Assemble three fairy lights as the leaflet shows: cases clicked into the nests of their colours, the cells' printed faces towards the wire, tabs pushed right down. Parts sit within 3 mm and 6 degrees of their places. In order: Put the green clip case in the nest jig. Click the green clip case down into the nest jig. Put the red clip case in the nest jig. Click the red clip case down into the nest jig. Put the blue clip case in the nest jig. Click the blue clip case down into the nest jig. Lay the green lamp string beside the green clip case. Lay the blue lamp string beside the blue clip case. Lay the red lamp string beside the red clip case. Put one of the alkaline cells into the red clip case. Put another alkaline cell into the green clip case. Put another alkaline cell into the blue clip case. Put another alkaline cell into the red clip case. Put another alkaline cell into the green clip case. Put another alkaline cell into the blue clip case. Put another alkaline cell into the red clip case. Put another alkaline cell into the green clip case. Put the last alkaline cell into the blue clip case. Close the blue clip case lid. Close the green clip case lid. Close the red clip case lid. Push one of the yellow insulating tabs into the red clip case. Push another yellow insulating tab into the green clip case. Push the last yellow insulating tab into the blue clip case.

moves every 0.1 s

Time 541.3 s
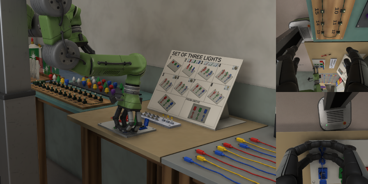C513 R486626621485598490439499580000t518491630i518505630m482510630r482490630e435547582 L433578732520593469583501556126t518574647i518426647m482426647r482574647e390530681

Rt500491501i500512500m500506500r500494500
R500500499t500491501i500513501m500508500r500492500
Ri500509501
Rt500498500
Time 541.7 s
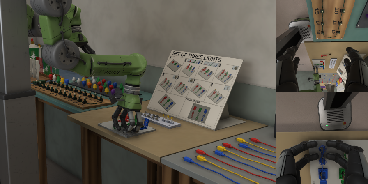C513 R486626621485598490439499580020t518482630i518518631m482517630r482483630e435547582 L433578732520593469583501556126t518574647i518426647m482426647r482574647e390530681

Ri500501500
hold
R500497500
R500491500
R499487499
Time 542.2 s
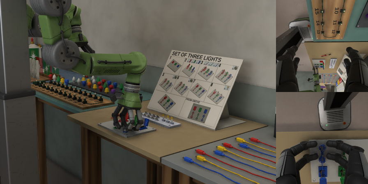C513 R486624621485598490439499580020t518482630i518518631m482518630r482482630e435547582 L433578732520593469583501556126t518574647i518426647m482426647r482574647e390530681

R499487499
R499490499
R500495499
hold
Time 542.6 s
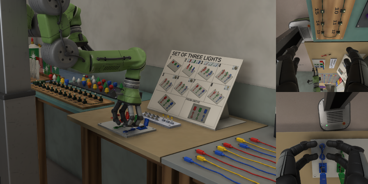C513 R486620620485598490439499580020t518482630i518518631m482518630r482482630e434546582 L433578732520593469583501556126t518574647i518426647m482426647r482574647e390530681

hold
hold
hold
R499494501t500499500i500501500m500501500r500499500
R499488503
